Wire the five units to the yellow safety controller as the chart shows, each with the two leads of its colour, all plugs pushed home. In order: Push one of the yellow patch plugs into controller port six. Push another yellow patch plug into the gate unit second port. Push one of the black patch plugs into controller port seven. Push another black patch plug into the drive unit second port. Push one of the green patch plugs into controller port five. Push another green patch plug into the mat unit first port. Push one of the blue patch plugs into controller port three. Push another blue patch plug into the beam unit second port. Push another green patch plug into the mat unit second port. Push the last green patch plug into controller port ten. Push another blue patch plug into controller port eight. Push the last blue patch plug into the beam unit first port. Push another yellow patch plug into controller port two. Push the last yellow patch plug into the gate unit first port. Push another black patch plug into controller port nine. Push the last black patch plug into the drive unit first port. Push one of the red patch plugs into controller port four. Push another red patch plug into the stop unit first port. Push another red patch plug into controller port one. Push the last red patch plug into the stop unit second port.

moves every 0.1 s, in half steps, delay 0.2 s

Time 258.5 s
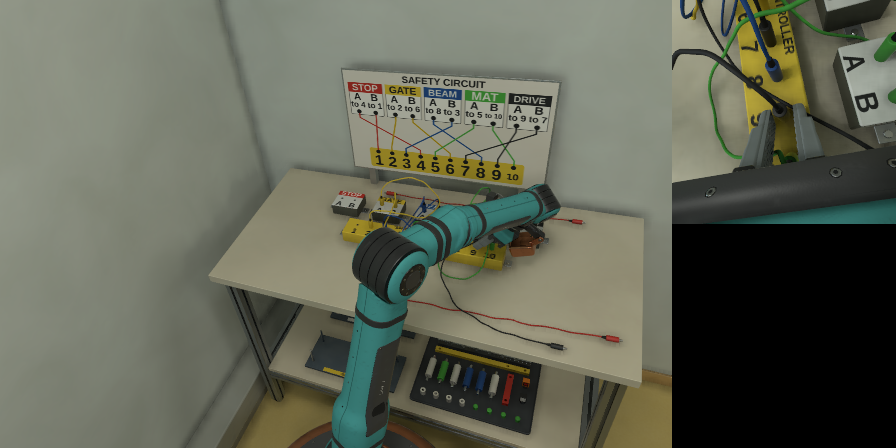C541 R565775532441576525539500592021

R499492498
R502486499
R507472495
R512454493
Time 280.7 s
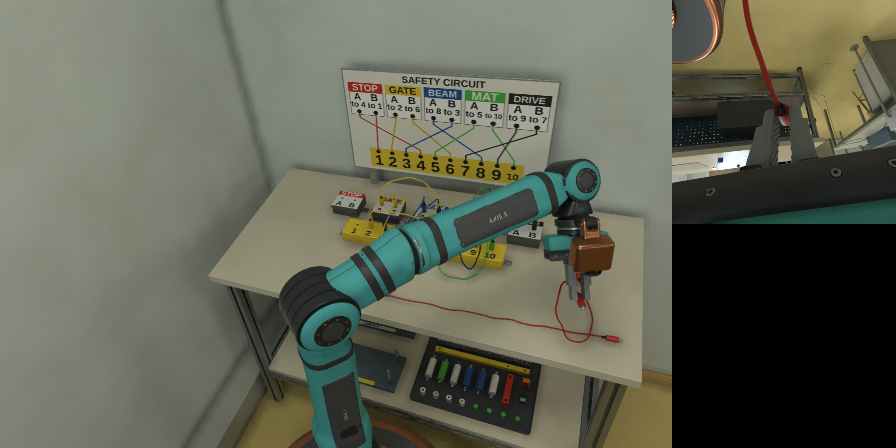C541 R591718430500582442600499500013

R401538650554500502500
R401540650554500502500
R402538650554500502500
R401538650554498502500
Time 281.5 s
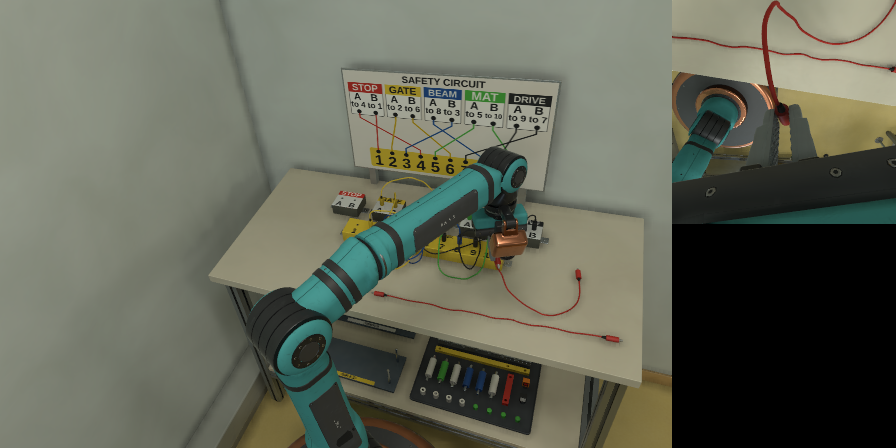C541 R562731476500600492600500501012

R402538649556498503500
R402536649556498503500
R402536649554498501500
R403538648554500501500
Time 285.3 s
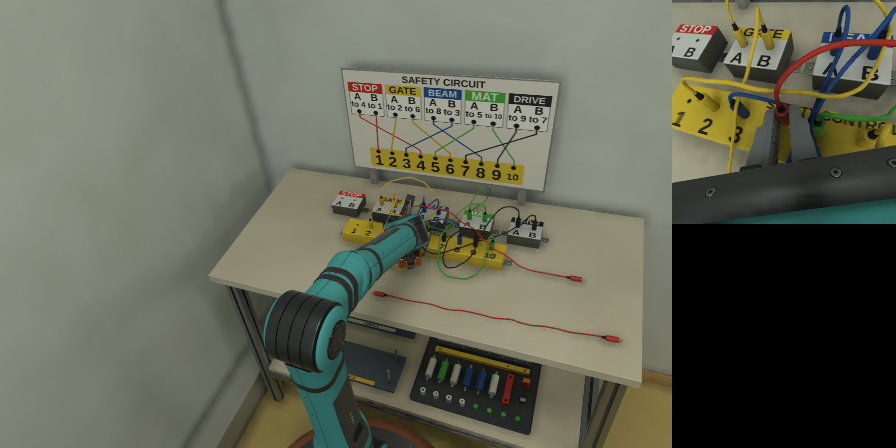C541 R514771554497561579600500503012

R490502502
R494508500
R496512500
R498510498
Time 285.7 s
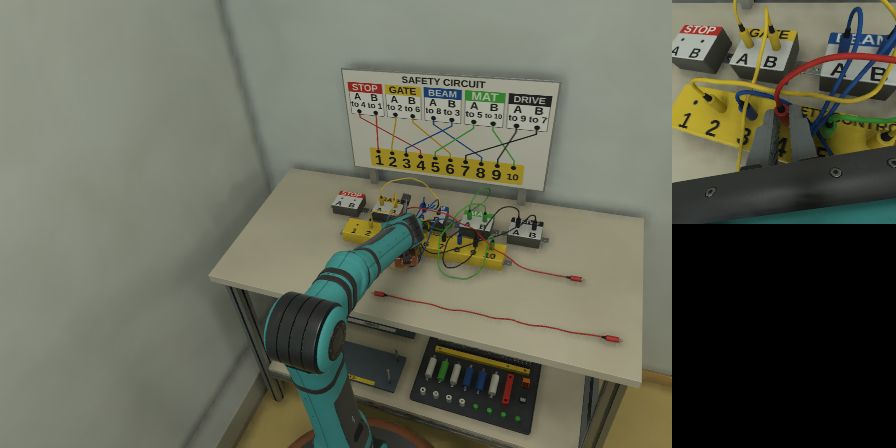C541 R512771555498561579600500503012

hold
hold
hold
R498512500
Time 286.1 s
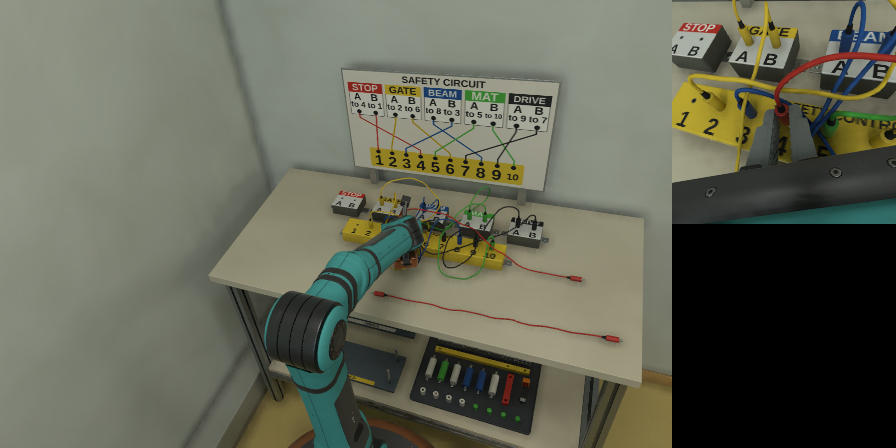C541 R511772555498561579600500503012

R498520500
R498524500
R498526500
hold
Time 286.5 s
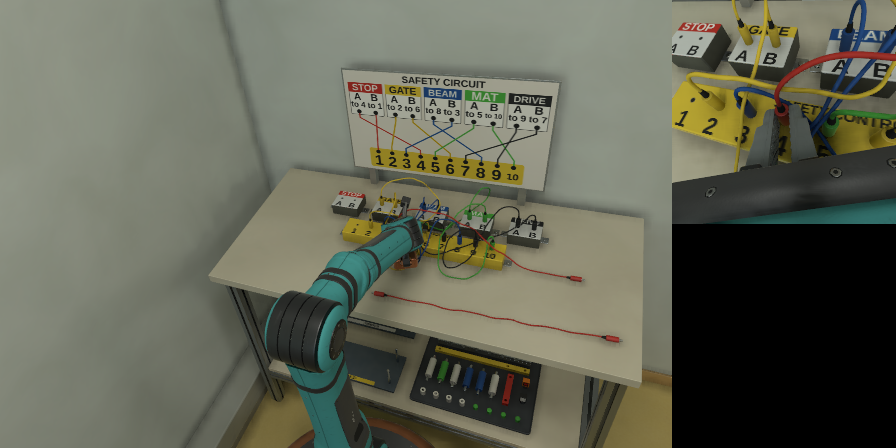C541 R511773555498560580600500503012

hold
hold
hold
R498506500
R498498500494500500510
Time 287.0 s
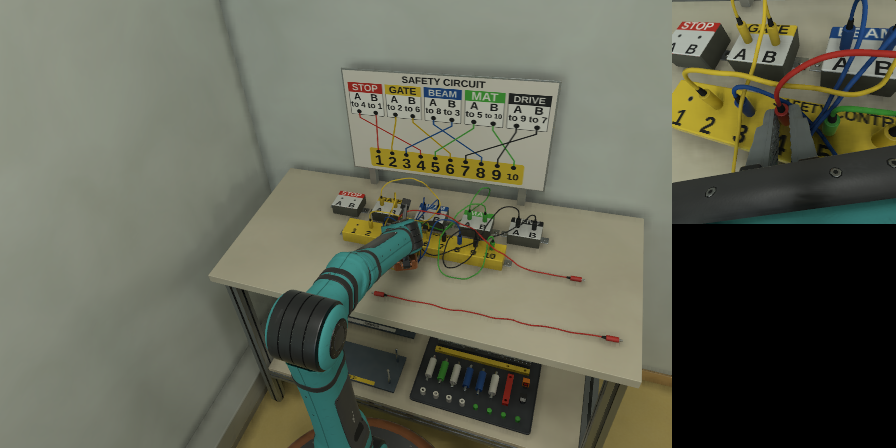C541 R511774555498560580600500503012

R498496500496500500508
hold
R500494498
hold
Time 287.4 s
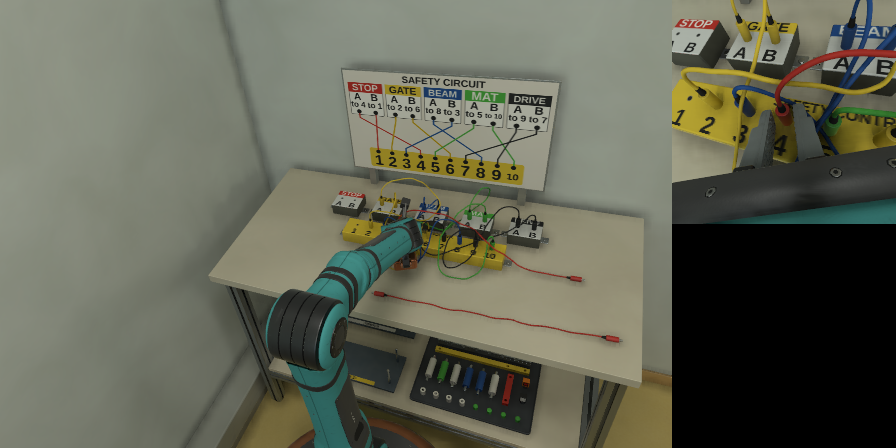C541 R511774555498561579600500503020

R500494494
R500490490
R501480476
R501468462
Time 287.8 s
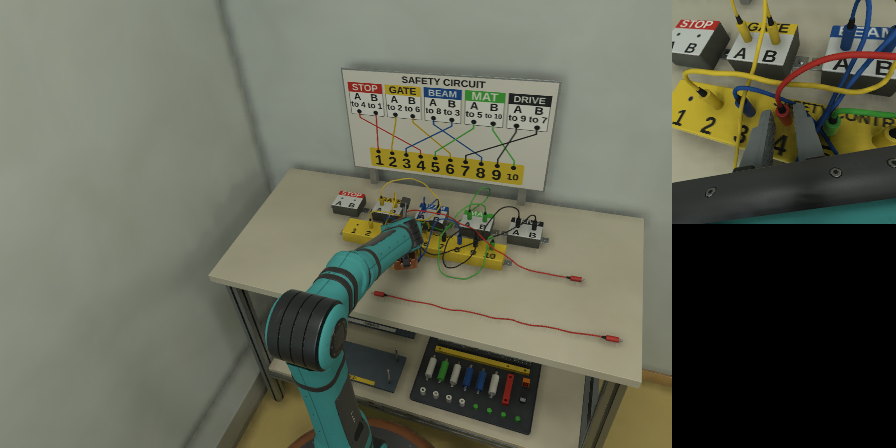C541 R511773555498561579600500503020

R502454448
R502442442
R502428448
R501418460498500500500
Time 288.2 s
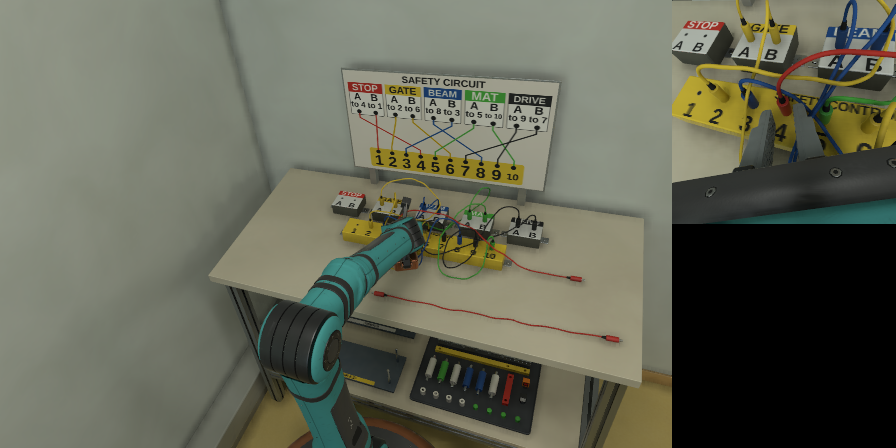C541 R511769549498561579600500503020

R505412474496498500500
R515414482492492500508
R537426481480482497500
R563442475468470497500
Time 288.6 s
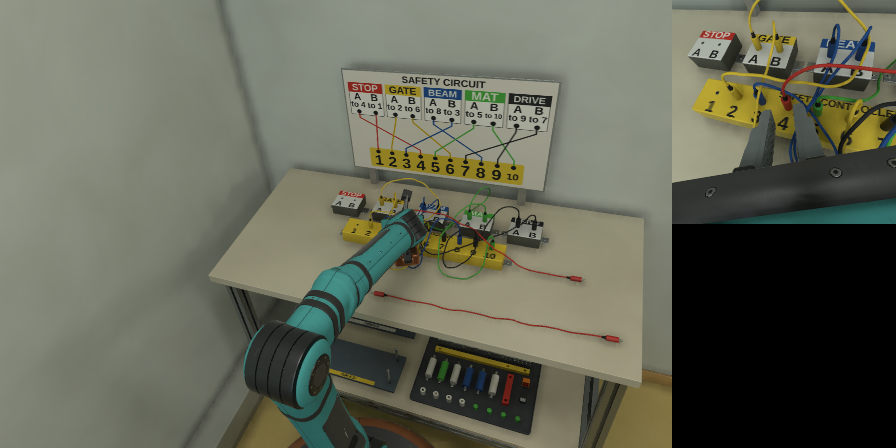C541 R512757543497562578600500504021

R595462464452456491500
R619480454441444486500
R635492445434438479500
R644496442432434473500
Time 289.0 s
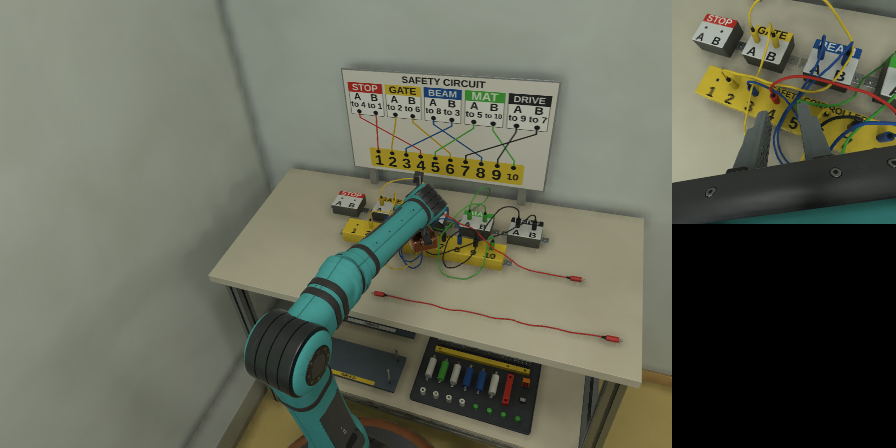C541 R521748539488574566598499520028

R644498441433434467500
R646498441434432462500
R644500442438432455500
R645498443443432449500
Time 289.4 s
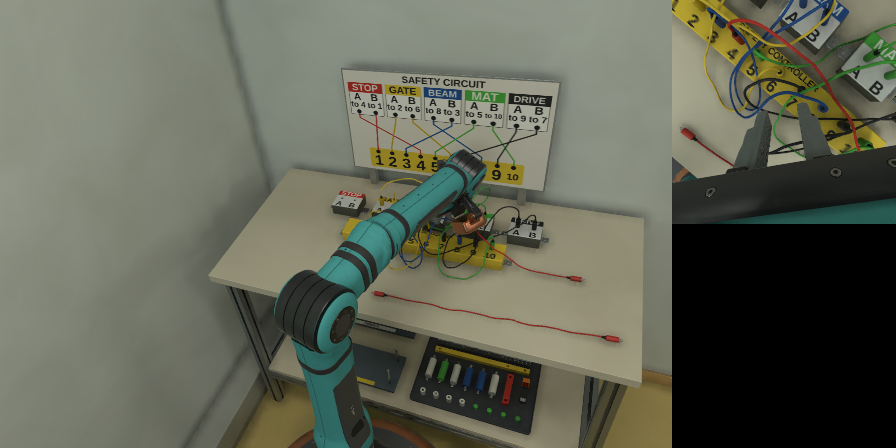C541 R543748531483594531585498552028

R643498442448432444500
R644498442453432440500
R644498444459432436500
R642502445465432432500
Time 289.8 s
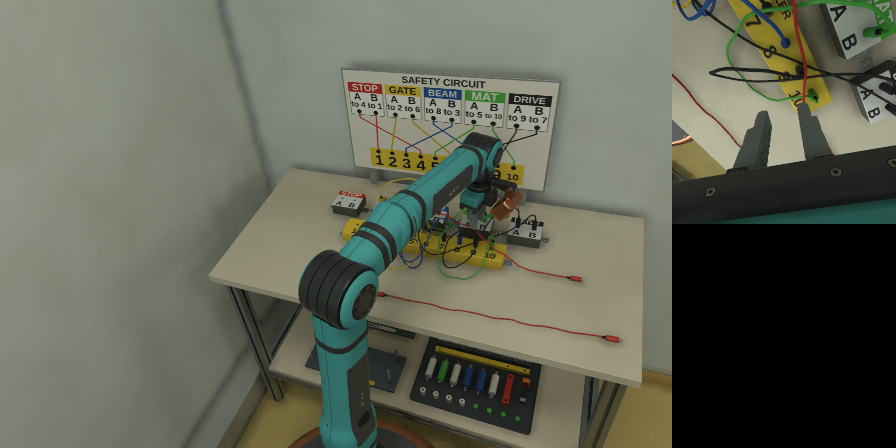C541 R562748524500600502565499576028

R636514447471432429500
R623528452478434429500
R597552463483442436500
R570568474490452447500
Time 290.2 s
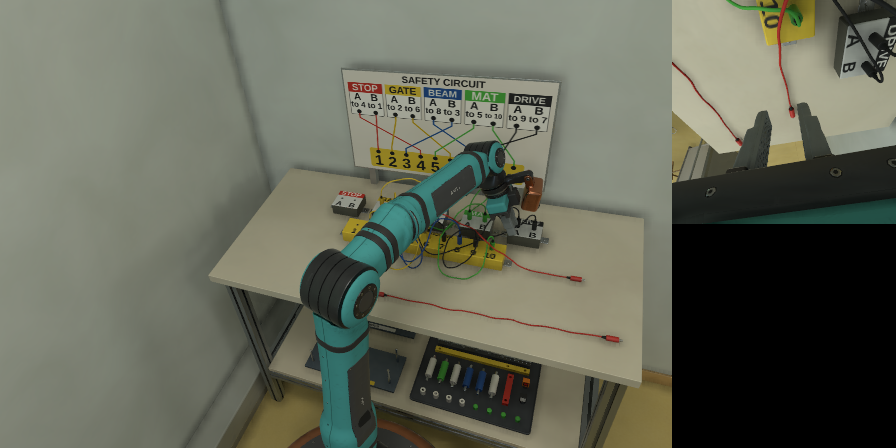C541 R585748515535593489534499594028

R538576485495466462500
R517574494499478478500
R504556498
R498538500500494496500
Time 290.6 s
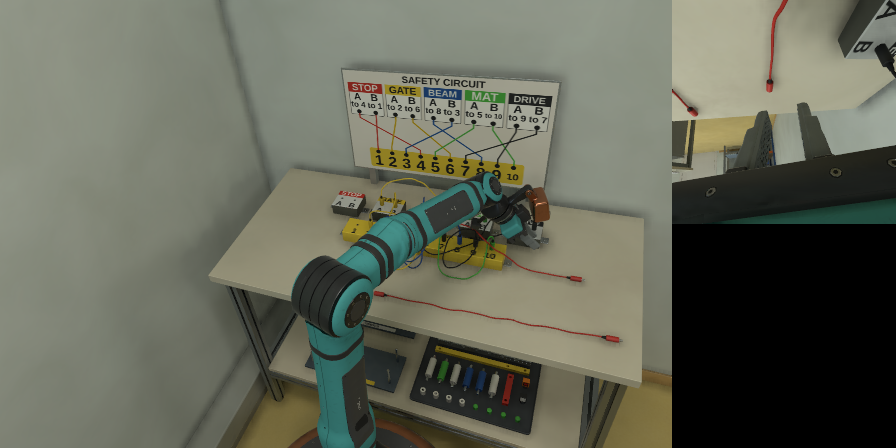C541 R599759510564576496505500600028

hold
R498506500500498498500
hold
hold
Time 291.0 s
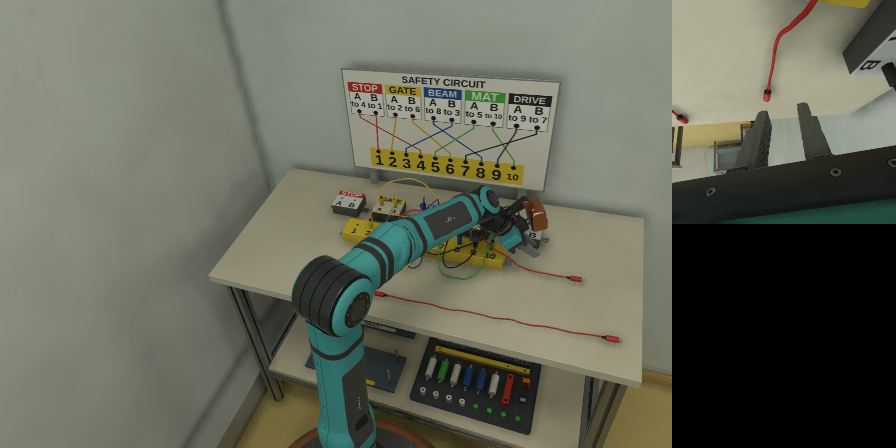C541 R599765510567575499502500600028

R498498498
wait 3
R500500494500500498500
R506502488500500496500
R520508472500502488500
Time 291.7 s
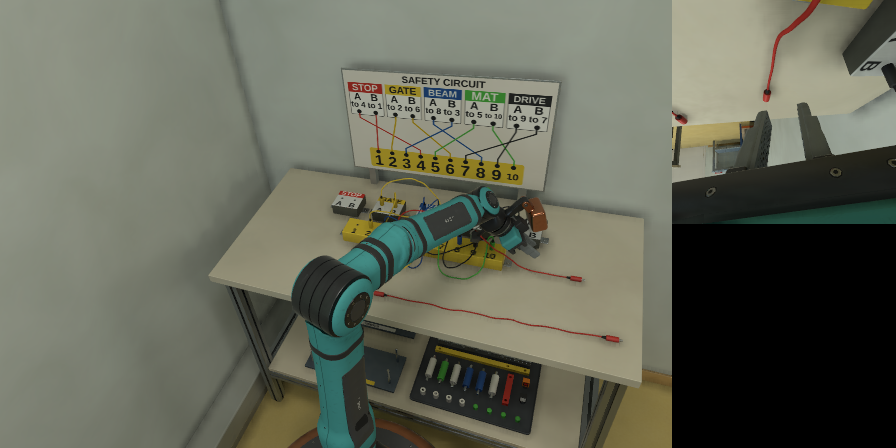C541 R599765510567574499501500600028

R535518460500502482500
R553530451500502480500
R565542455500502480500
R573550464
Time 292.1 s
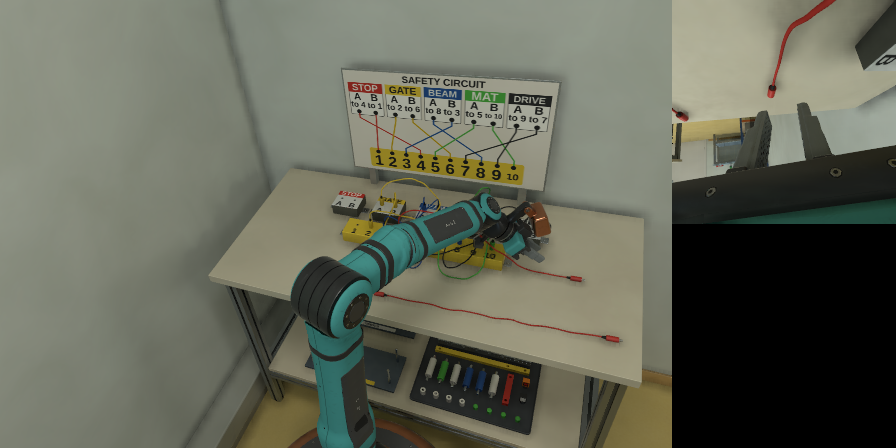C541 R602767506571570499502500600028

R573556478500500490500
R574558488
R572558494
R566552496
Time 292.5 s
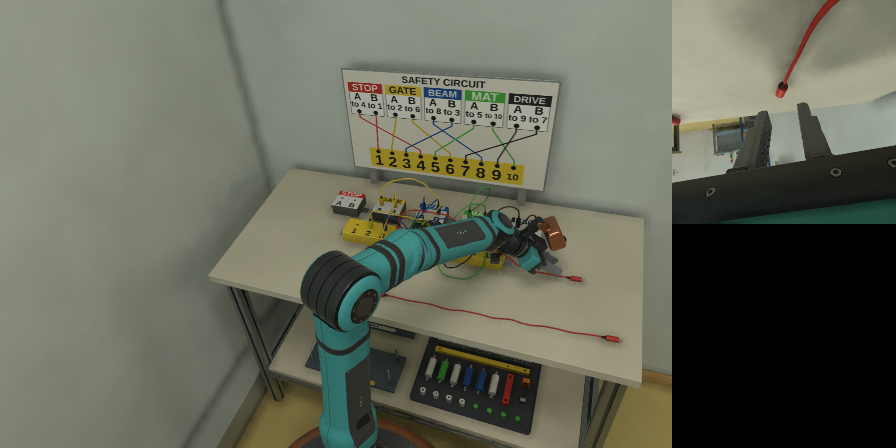C541 R614775501576565498503500600028

R554544497
R538530497
R522518497
hold
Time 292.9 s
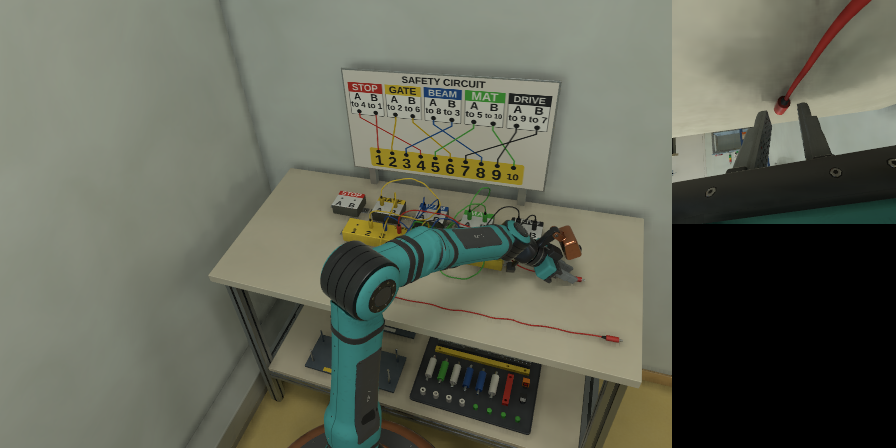C541 R624783500577564498503500600028

R504502498
hold
hold
hold
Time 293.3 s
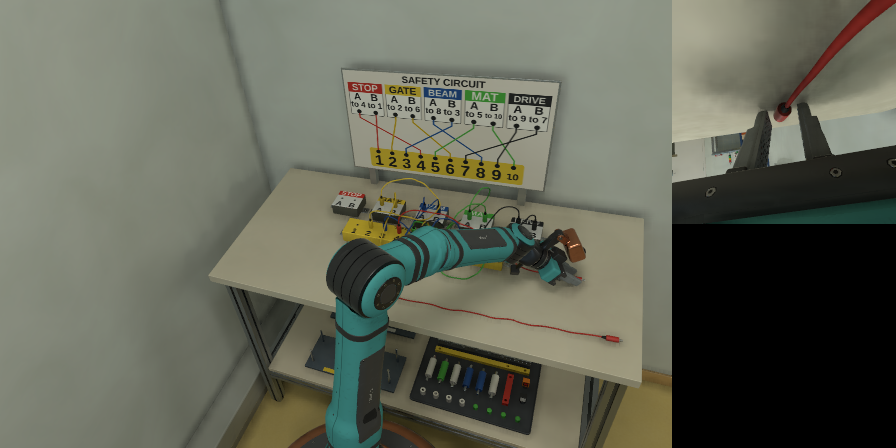C541 R626785500577564498502500600028

hold
R496496500500500500471
hold
hold
hold
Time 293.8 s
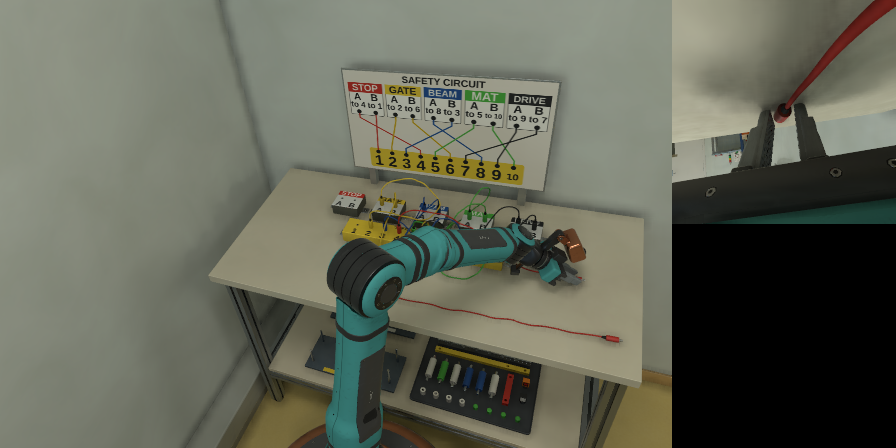C541 R626785500577564498502500600022

hold
R494492498
R486484498
R472470499
R460456501
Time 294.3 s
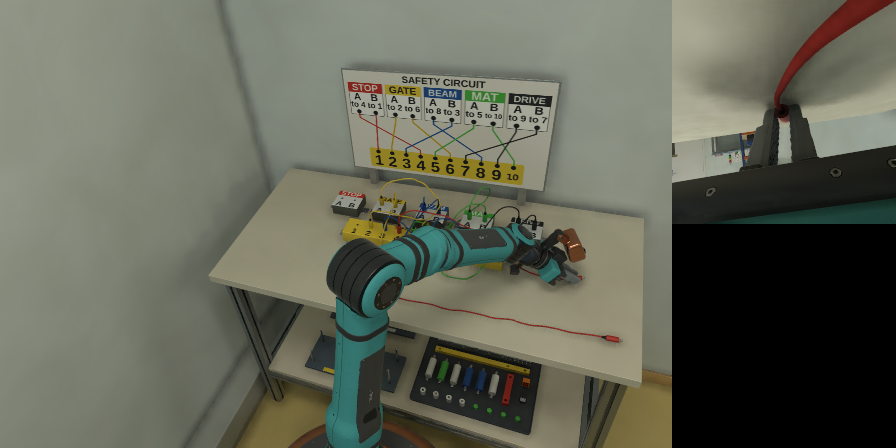C541 R626785500577564498502500600013

R450442501
R452430501
R460422499
R472412499
